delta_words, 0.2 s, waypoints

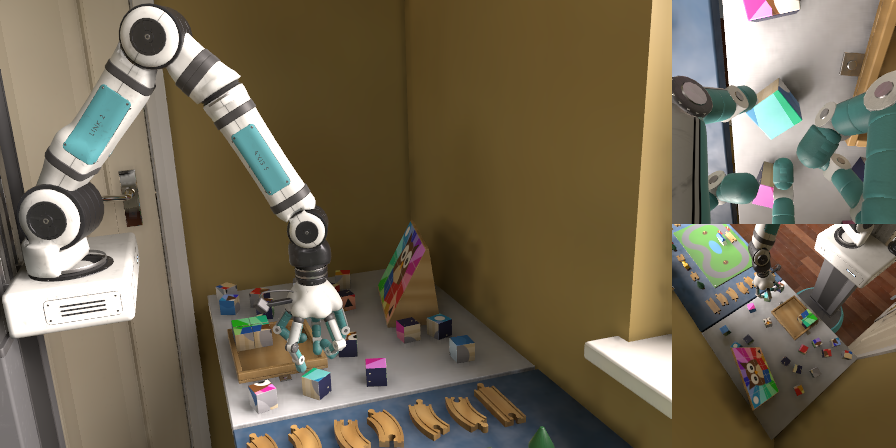R -69 555 1085, -1 100 0, 57 0 82, 51, tips 0 -47 146, 26 -8 108, 15 22 147, -16 21 146, -25 -8 108. Base. Camera 631, -2 27 96, 100 6 0

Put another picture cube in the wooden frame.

R right 2 down 19 away 1 tipaway 0 open 1t500500500i500500500m500500500r500500500l500500500 B500500500
